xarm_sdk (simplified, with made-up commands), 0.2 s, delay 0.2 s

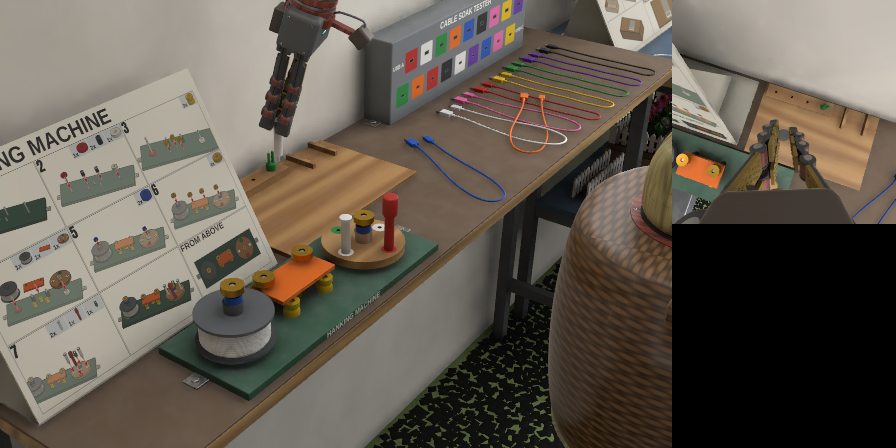R 633 86 169, 28 10 -96, 31 -95 -1, 15. Base. Camera -178 1136 761, 48 -71 -51, -83 -56 0
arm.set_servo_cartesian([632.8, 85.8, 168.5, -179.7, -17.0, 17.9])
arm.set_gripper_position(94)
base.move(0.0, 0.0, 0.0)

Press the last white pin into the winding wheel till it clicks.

arm.set_servo_cartesian([534.4, 80.6, 188.5, -179.5, -15.9, 22.4])
arm.set_gripper_position(1)
